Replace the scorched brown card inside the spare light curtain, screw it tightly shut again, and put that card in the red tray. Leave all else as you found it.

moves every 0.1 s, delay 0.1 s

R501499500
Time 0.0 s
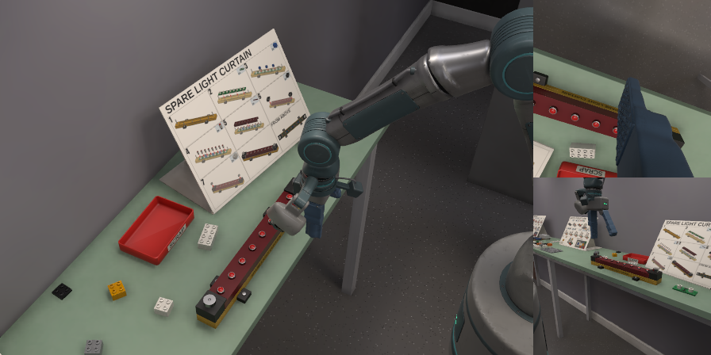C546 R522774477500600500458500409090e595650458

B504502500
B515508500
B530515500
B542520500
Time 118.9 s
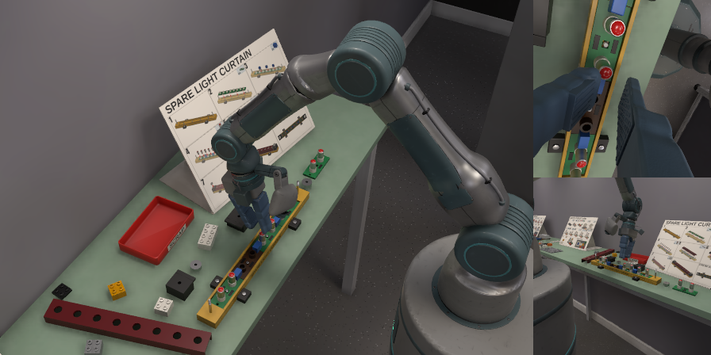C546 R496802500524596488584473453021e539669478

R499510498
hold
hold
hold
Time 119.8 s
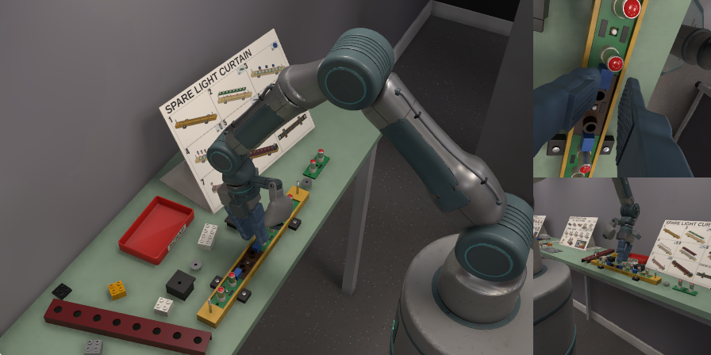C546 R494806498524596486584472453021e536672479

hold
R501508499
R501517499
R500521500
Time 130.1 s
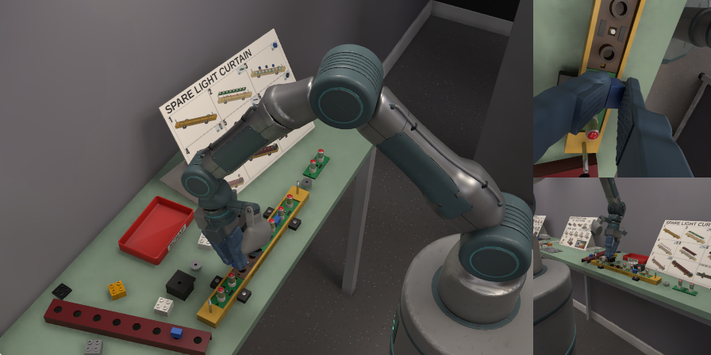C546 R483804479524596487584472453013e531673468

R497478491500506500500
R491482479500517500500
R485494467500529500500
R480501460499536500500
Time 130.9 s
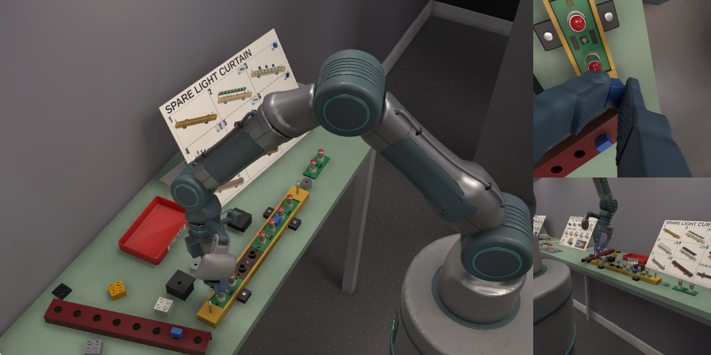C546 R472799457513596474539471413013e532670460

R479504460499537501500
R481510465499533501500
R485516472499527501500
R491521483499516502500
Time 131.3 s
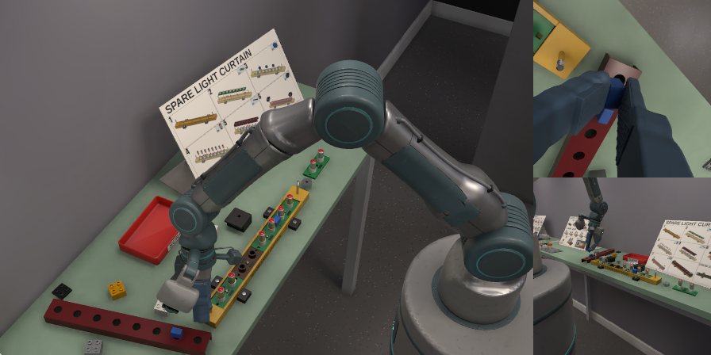C546 R463802441498596470491470405013e530671453

R497521494
R501513500
R502504501500500500500
hold
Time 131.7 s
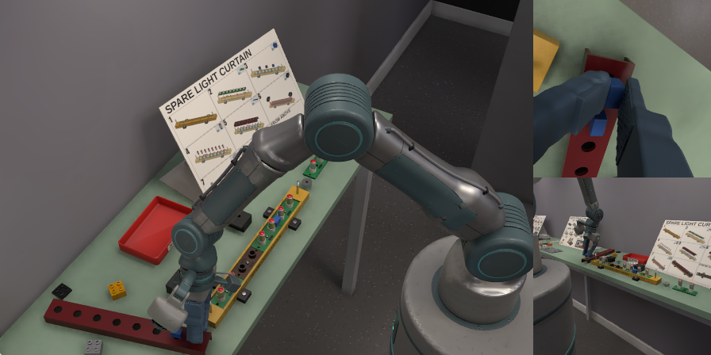C546 R461810436493595470478469407013e527675451

hold
R501501500
R501504500
R501506500
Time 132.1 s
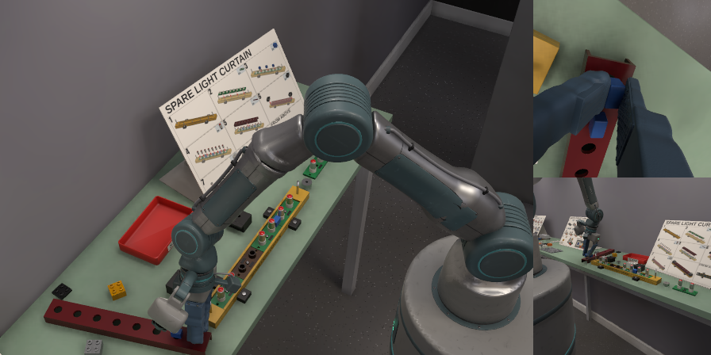C546 R461811436493595470478470407013e526675451

R501505500
R501503500
hold
hold
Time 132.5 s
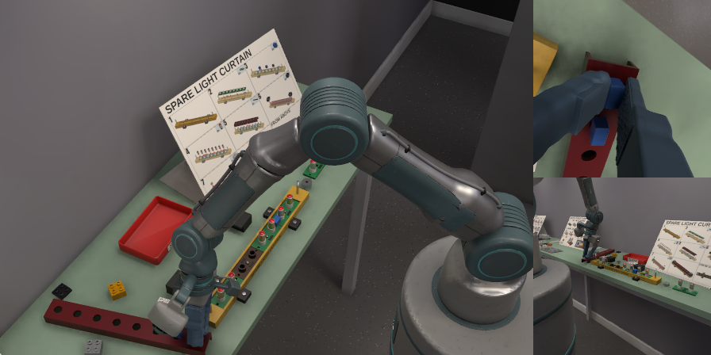C546 R461813436493595470478470407013e525676451

hold
R502499501500500500510
R502499501500500500508
hold
R501498500
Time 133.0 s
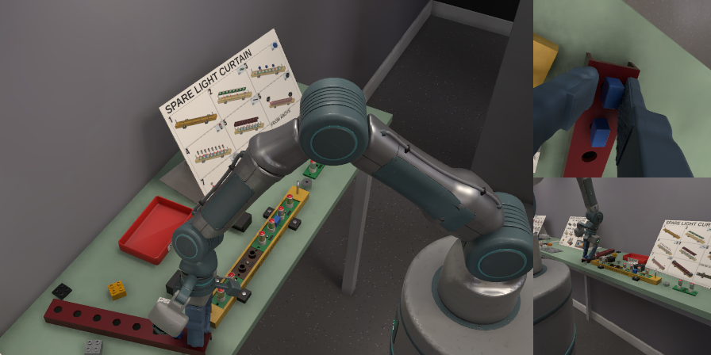C546 R461813436493595471478470407021e525676451

R501494500
R501485500
R501473500
R501461500
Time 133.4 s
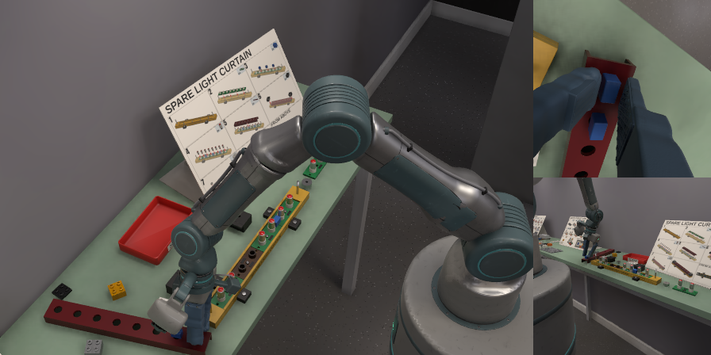C546 R461810436493595470478470407021e526675451

R502453500
R502448500
R505454508501502500540
R510468521503504499540
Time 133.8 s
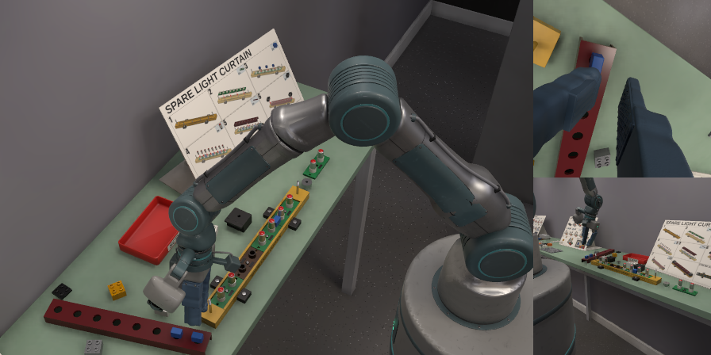C546 R461790436493595471478470407021e536666450

R516489534504506499540
R520508542504507498535
R522519545505507498500
R522522545506507498500
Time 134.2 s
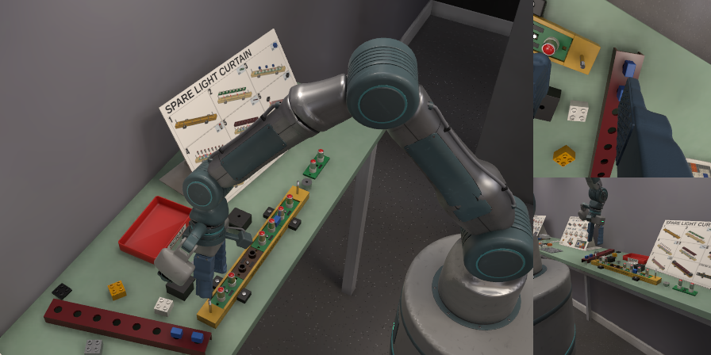C546 R467788450492597476469475408061e542660454

R522522544506508498500
R523523545506508498500
R522522544506507497500
R520520541506507497500
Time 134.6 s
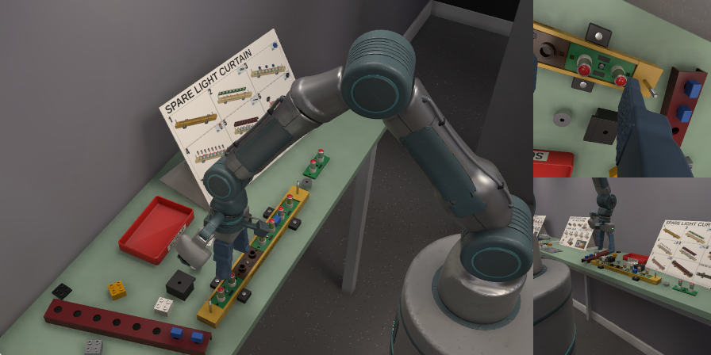C546 R476798469493599485458483411070e542662462

R516516534505506498500
R513512524504504499500
R509507514503503499500
R504502506
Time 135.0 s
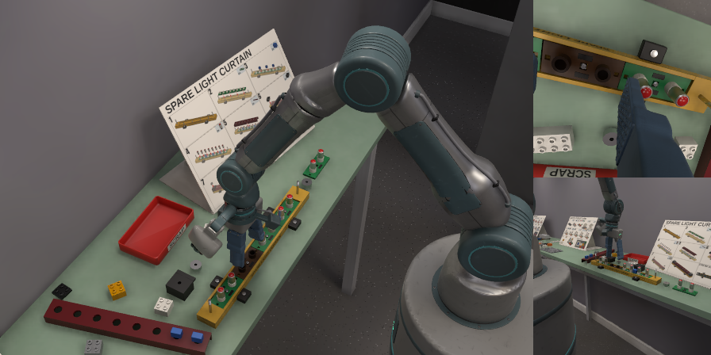C546 R482805482495599491451489414070e541664468

hold
hold
hold
hold
R501506500500499500500
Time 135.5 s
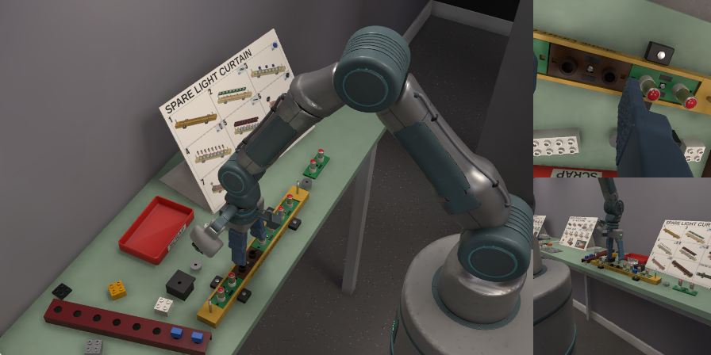C546 R482805483495600492450490414070e541664468

R500514500
R500518500
R500517500
R502514500
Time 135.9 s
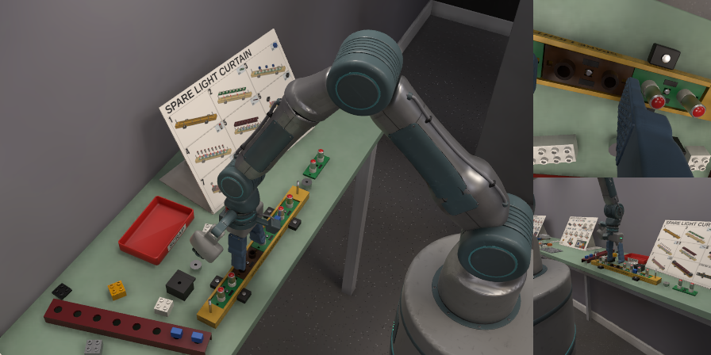C546 R482810483495600492451490413070e537667469

R502510501500499501500
R502505501
R502501501
hold
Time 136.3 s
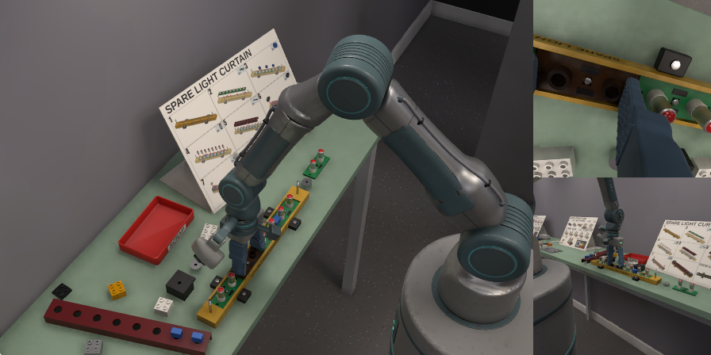C546 R482815483495600491452490413070e535670471

R501498500500500500460
R501498500500500500460
R501499500500500500460
R501499500500500500460
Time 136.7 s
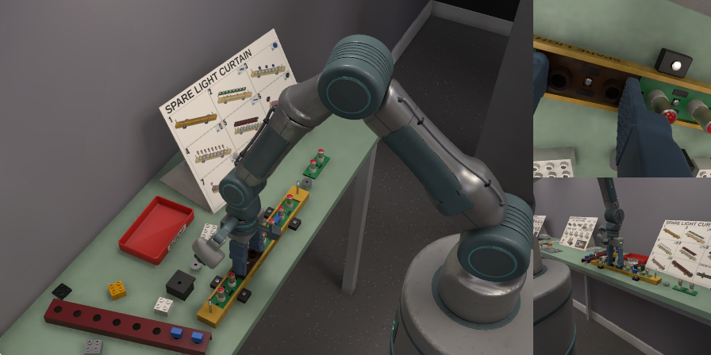C546 R482814483495600492452490413059e535670471

R501504499499500500490
R500505499498500501477
R501499500
hold
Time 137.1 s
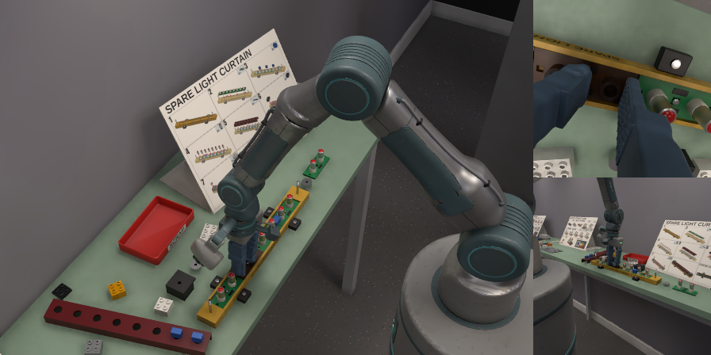C546 R481814482495600492452491413039e535670470

hold
R502500502499500500500
hold
R501498500
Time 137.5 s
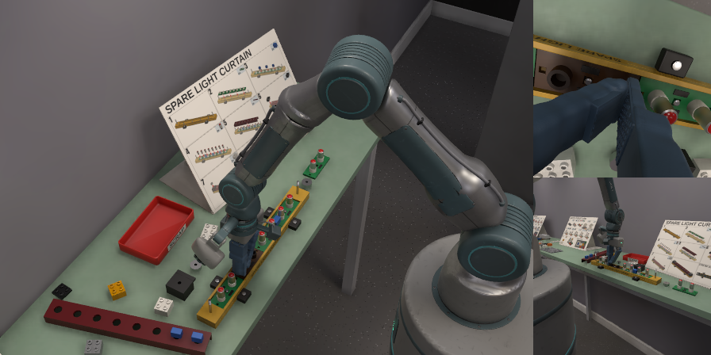C546 R482815483495600491452490413000e535670471

R501497500
R501491500
R501484500
R501479500
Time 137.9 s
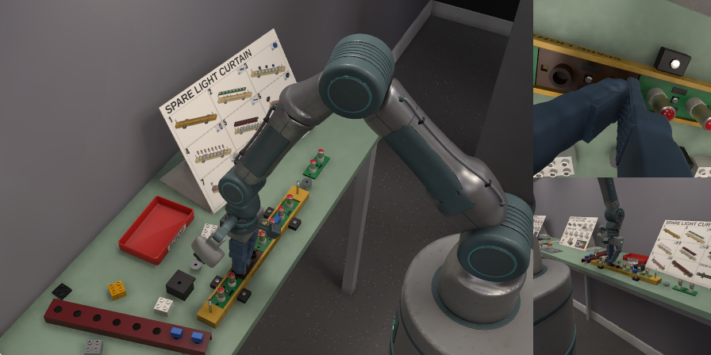C546 R482813483495600491452490413000e535669470

R501479500
R501481500
R501484500
R501490499
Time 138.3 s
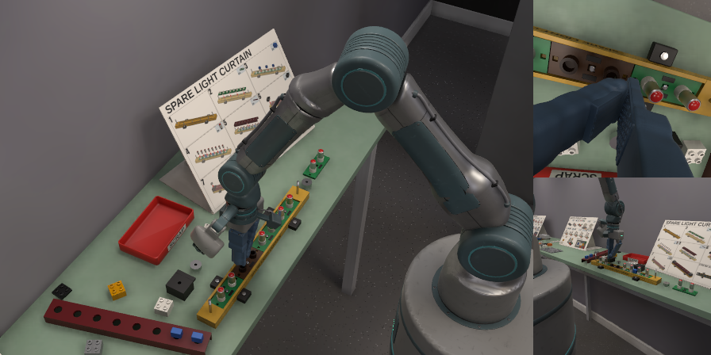C546 R482805483495600491452490413000e540665469

hold
hold
R501499500
R501499500500500500540
R501499500500500500540
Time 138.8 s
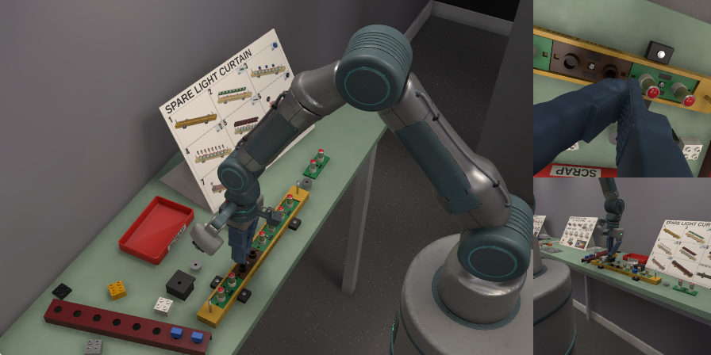C546 R482804483495600491452490413000e541664468

R501499500500500500540
R501498500500500500540
R501498500500500500540
R501499500500500500525
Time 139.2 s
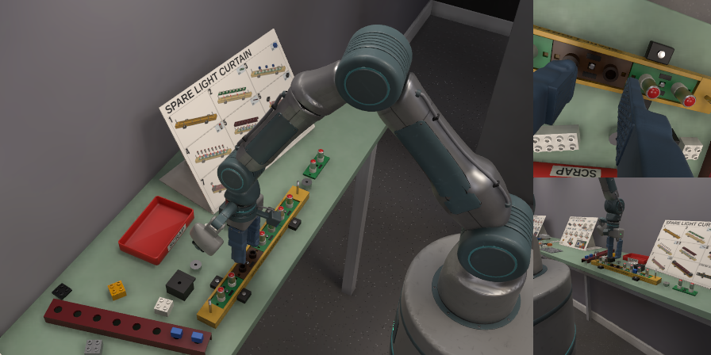C546 R482804483495600491452490413044e541664468

hold
hold
R501500500
R501507499
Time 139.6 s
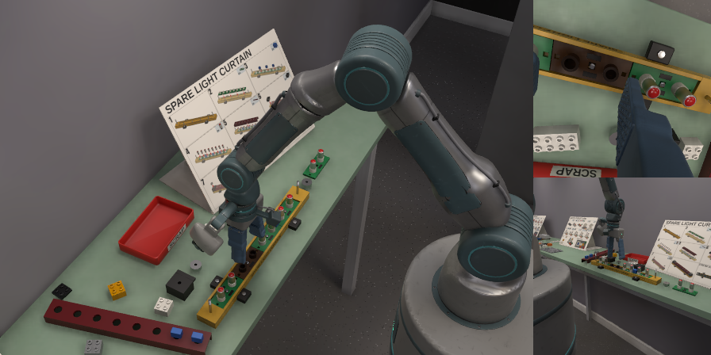C546 R482804483496600491452490413069e541664468

R500515498500501501500
R500520498
R501520499
R501516501
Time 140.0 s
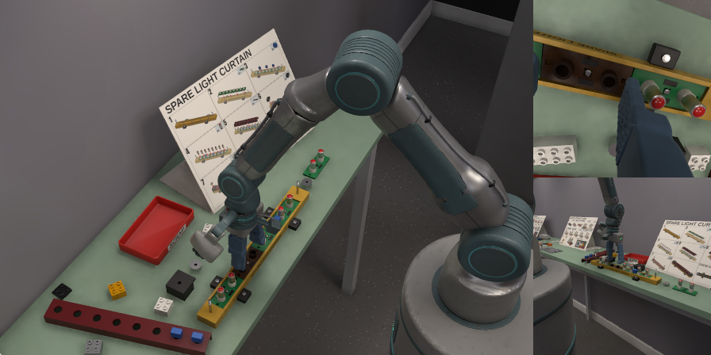C546 R482811483495599491451490413069e537668470

R502513502
R502507502
hold
hold
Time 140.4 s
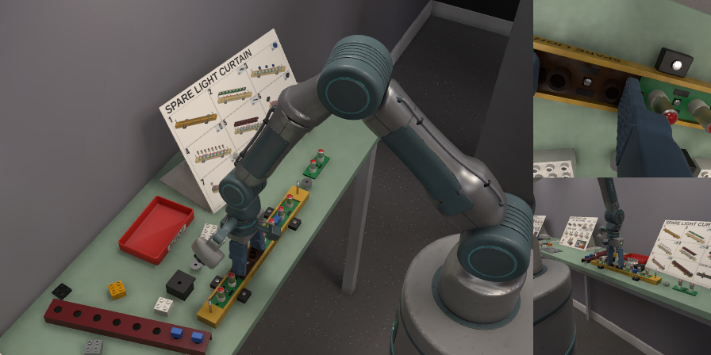C546 R482815483495599491451490413069e535670471

R501499500500500500487
hold
hold
hold
hold
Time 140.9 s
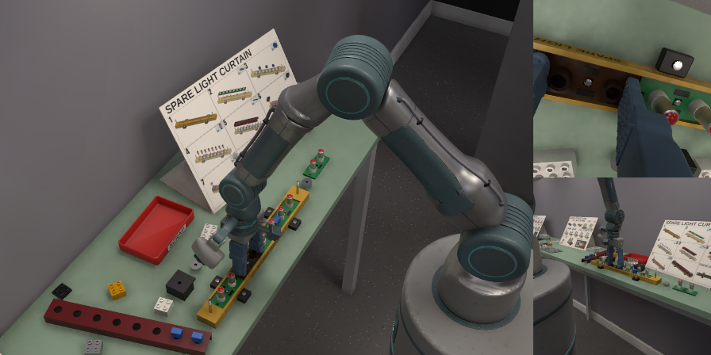C546 R482815483495599491451490413062e535670471

R501499500500500500493
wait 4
R501499499
hold
hold
hold
R501492500
R501484500
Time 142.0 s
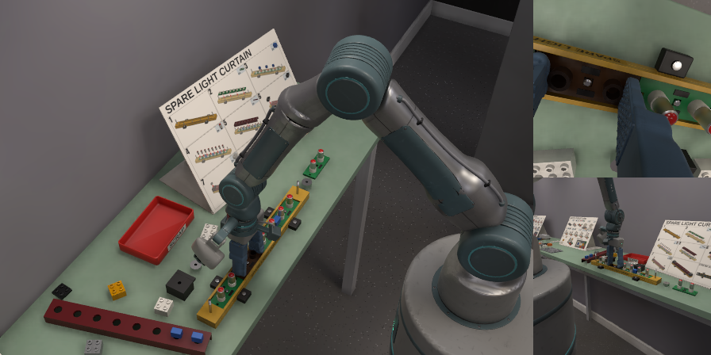C546 R482815483495599491451490413061e535670471

R501478500
R501478500
R501480500
R501483500
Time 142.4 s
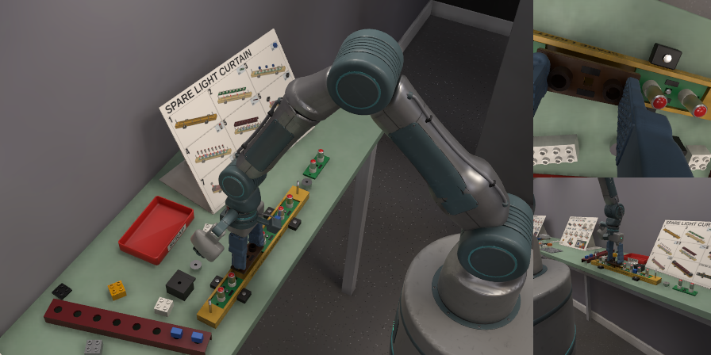C546 R482808483495599491451490413061e539666469

R501489500
hold
hold
hold
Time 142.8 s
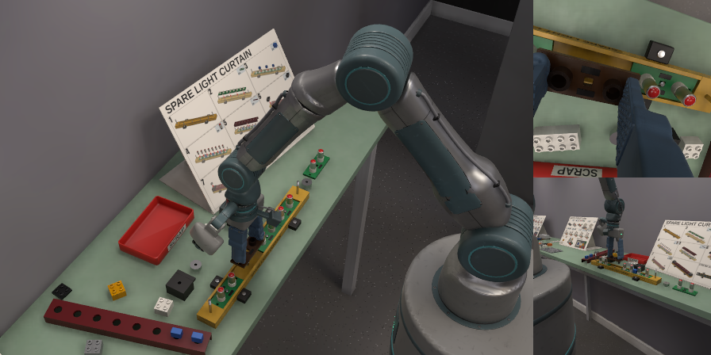C546 R482804483495599491451490413061e541664468

R491500504
R479500509
R468501515500499500500
R461501519
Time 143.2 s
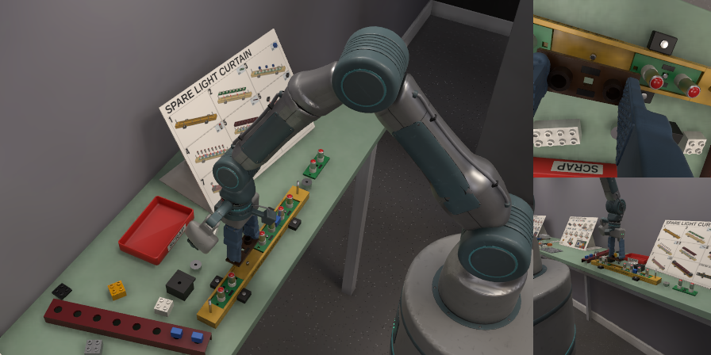C546 R478804485495599491451490413061e539666469

R457501521
R455501521501499500500
R455501520501498501500
R455501520
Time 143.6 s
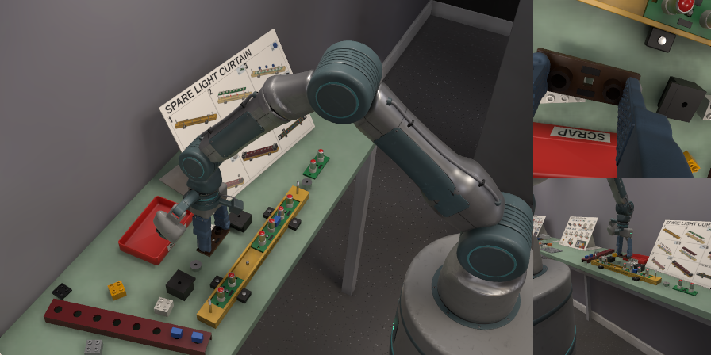C546 R458805494496600491453491412061e527679474

R456501521500499501500
R456501521
R459501520500499501500
R464501517
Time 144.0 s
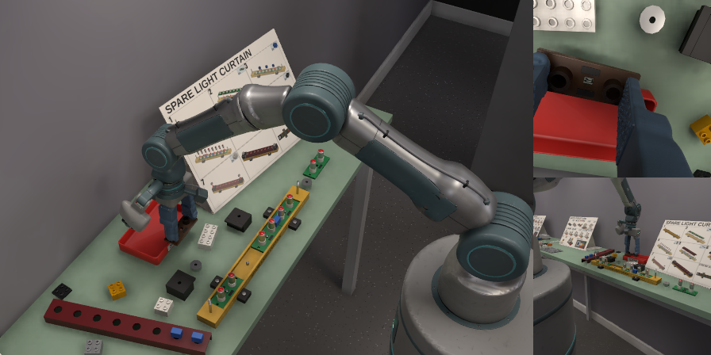C546 R442806502497600491454490412061e520691478

R473500513
R482500509
R492499505
hold
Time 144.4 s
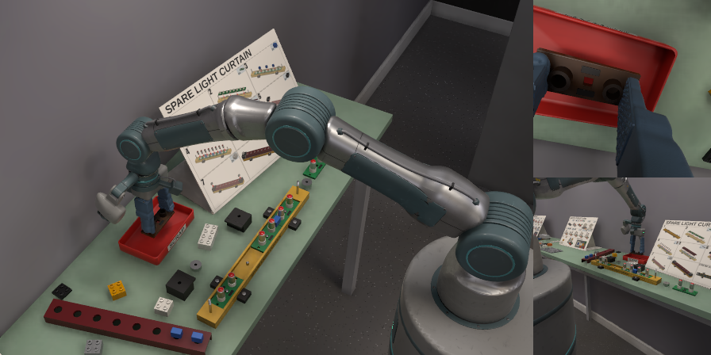C546 R429807507496599491455490411061e514704481

hold
hold
R502508501
R502517503
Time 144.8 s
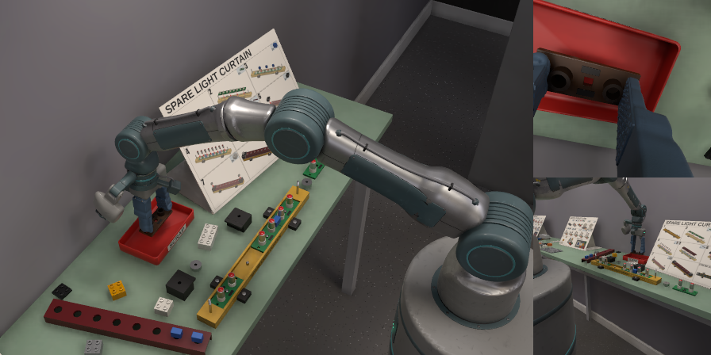C546 R429807508495599491455490411061e514706481

R502522503
R502519501
R502513499
R502509499500500500510
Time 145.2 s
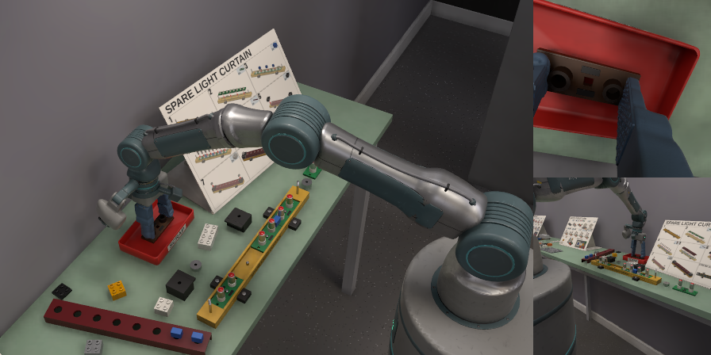C546 R429816509496599491455490411061e512710482

R501503499500500500509
hold
hold
hold
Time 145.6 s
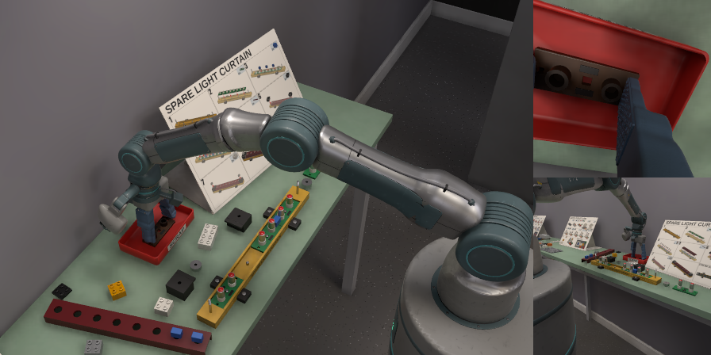C546 R429818509496599491455490411071e512711482

R501499500
hold
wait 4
R502498499
hold
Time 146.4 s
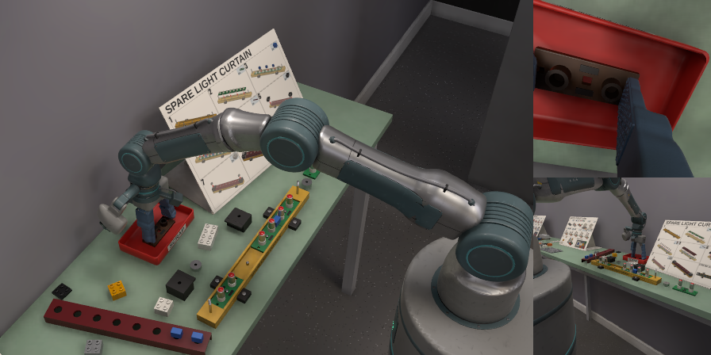C546 R429818509496599491455490411071e512711482

hold
hold
R501490499
R501479498
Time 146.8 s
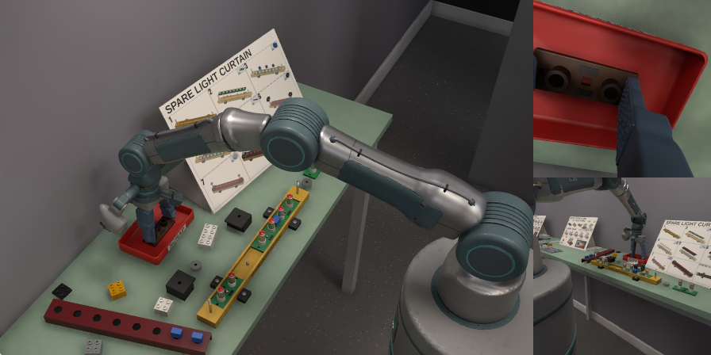C546 R429817509496599491455490411071e512711482

R501464498
R502454499500500500460
R507450501500498500460
R514456501501495499460
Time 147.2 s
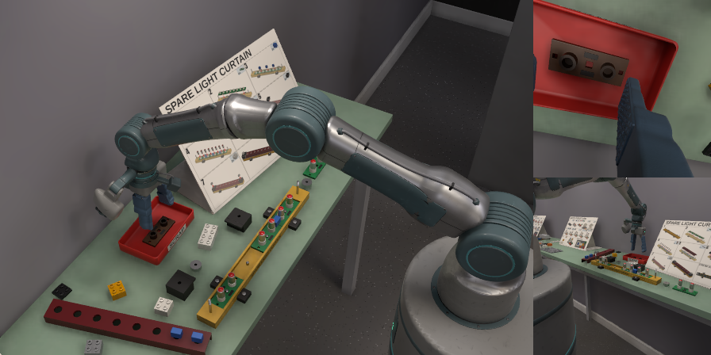C546 R429802508495599491455490411067e514704481

R522473502501489499469
R527488503501483499500
R533498504500481499500
R535500504501480499500
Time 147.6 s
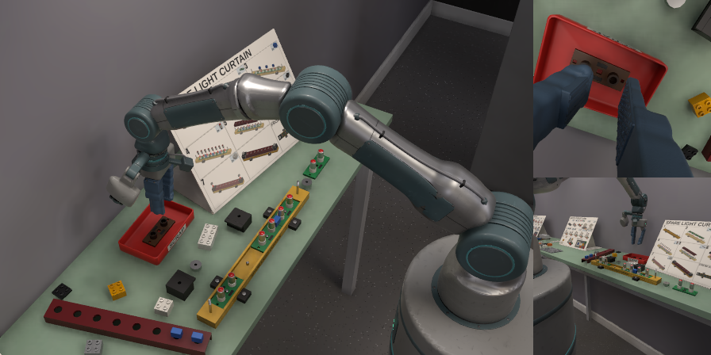C546 R438793509498600492472492404028e520692480

R536501504501480500500
R535502503501480500500
R535502503501481499500
R535502504501481499500
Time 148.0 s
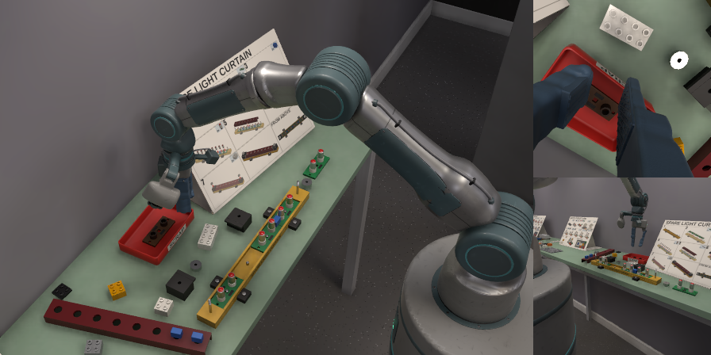C546 R452794511499600493500493400028e527682480

R534502507501481500500
R533501510501480500500
R532501516502481500500
R532502523501483500500
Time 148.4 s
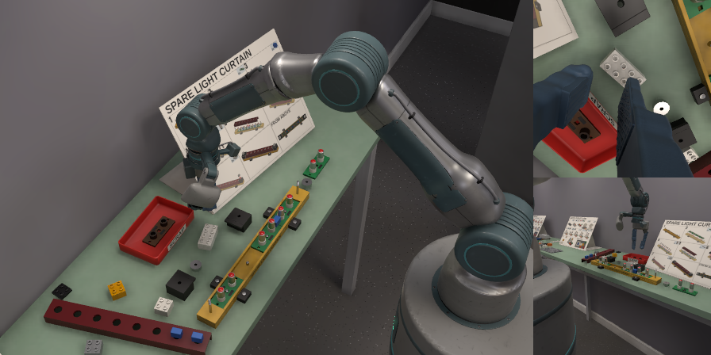C546 R466795515501600495529495404028e534675481

R536504530501485499500
R541504535501487500500
R544504537501488500500
R545503537501488500500
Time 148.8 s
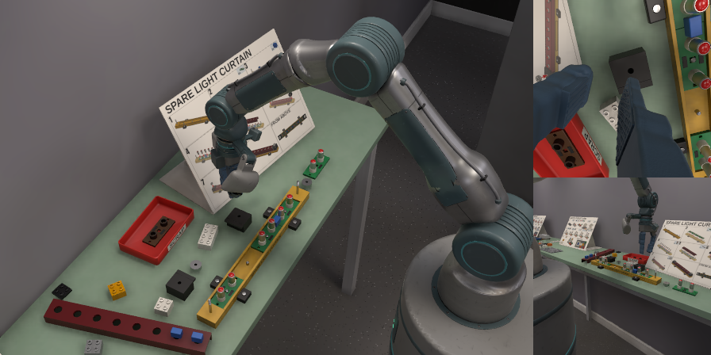C546 R481797528501600497548497412028e541672487

R544504537501487500500
R543504536501487500500
R543504536501488500500
R543504536501488500500
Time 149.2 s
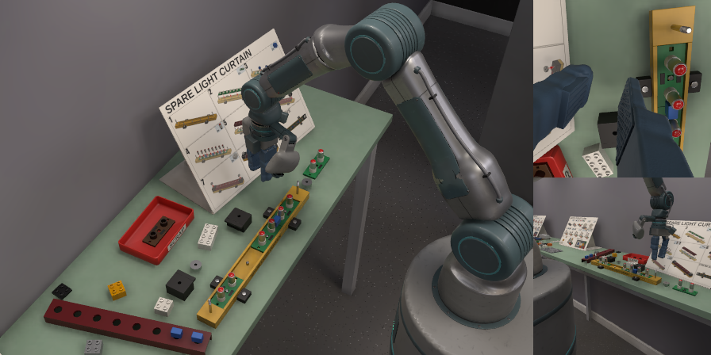C546 R501800546501600498565498424028e551670497

R544504536501488500500
R543504536501488500500
R543504536502488500500
R543504536502487500500
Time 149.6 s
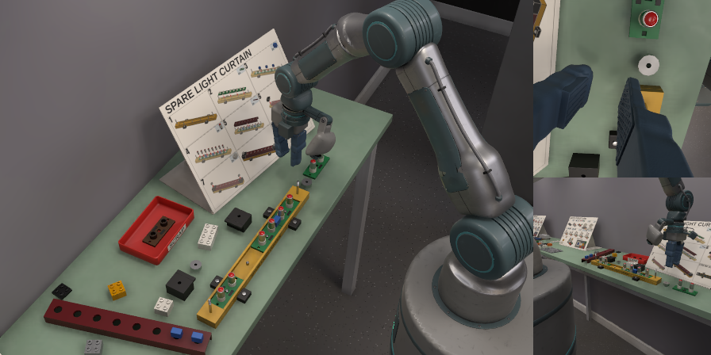C546 R517802559500600498576499435028e558670503

R542503535501488500500
R538504533501489500500
R528509523501492500500
R516513513501495499500
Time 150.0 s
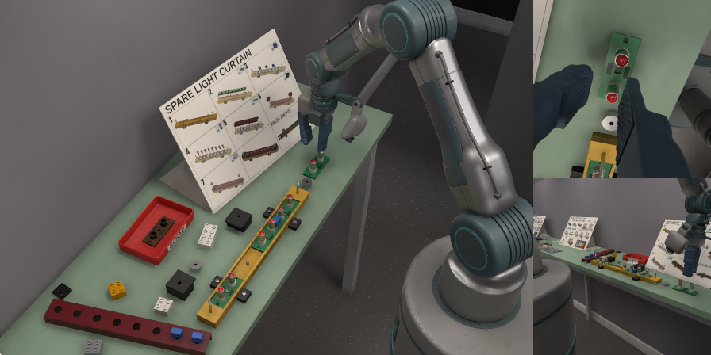C546 R534804574499600499586500449028e566672512

R506509504
R502503500
hold
hold
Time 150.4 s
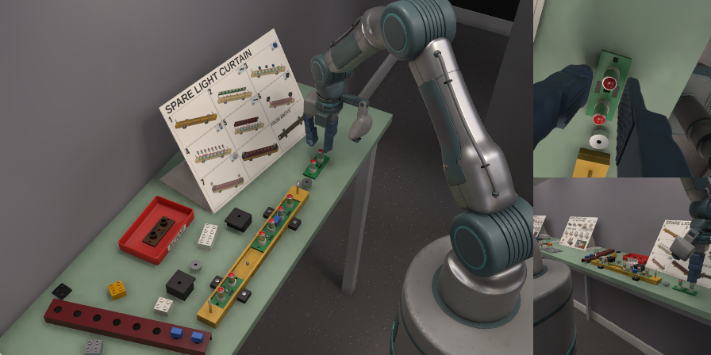C546 R536808576500600500588500452028e567675515

hold
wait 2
R499499498
hold
hold
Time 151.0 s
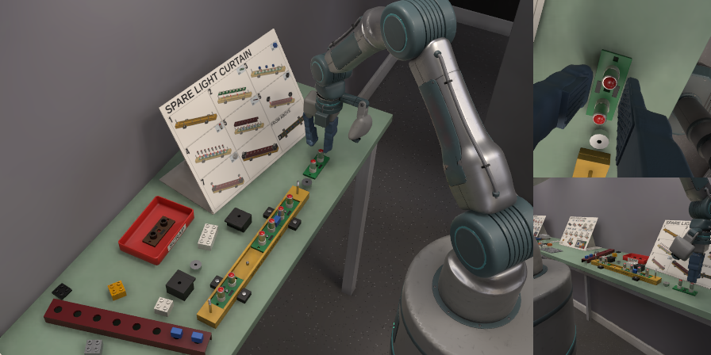C546 R536808576500600500587500451028e567675515

hold
R501506499
R501514499
R501519499
R500518499
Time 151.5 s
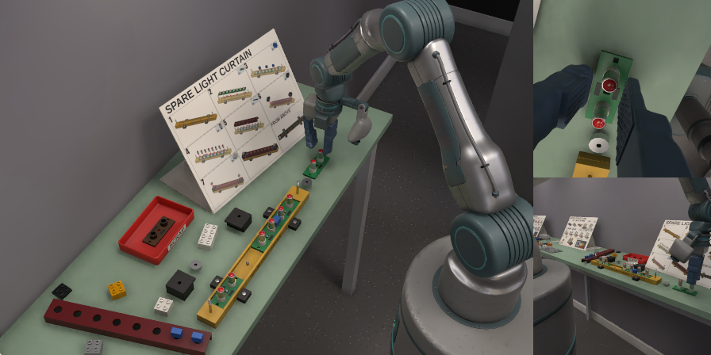C546 R536812576500600500587500451028e566678517

R499514499
R498510500
hold
R500500499
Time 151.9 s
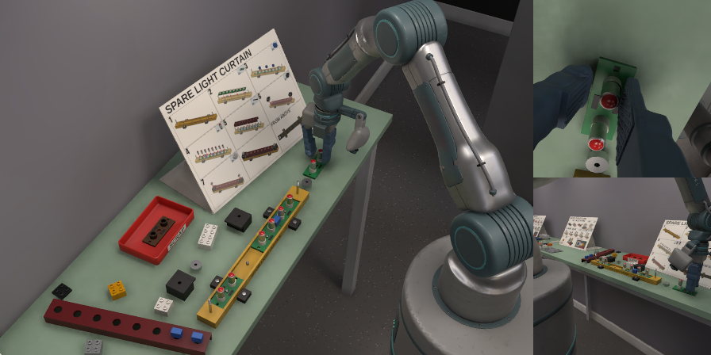C546 R535818576500600500587500451028e564681519

hold
R500499499500500501485
hold
R501499499500500500500
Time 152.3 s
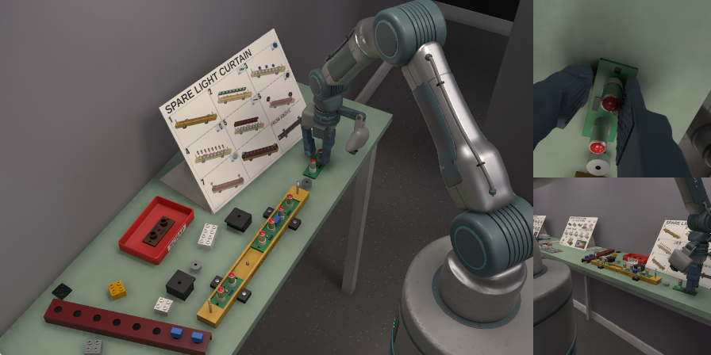C546 R535818577500600500587500451022e564681520

hold
hold
hold
R500495499500500500497
R500488499
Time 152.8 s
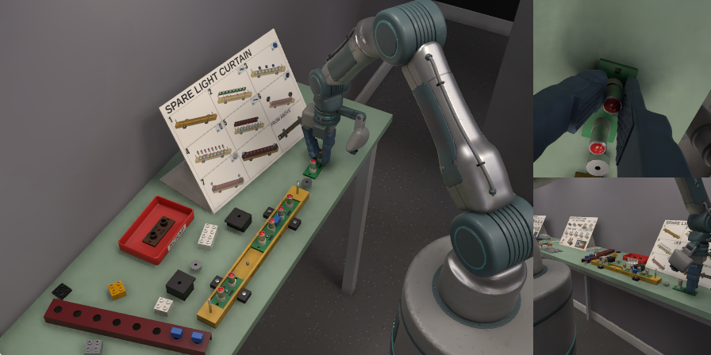C546 R535818577500600500587500452015e564681519

R500483499501500500497
R501482498501500500497
R501487498
R501493499
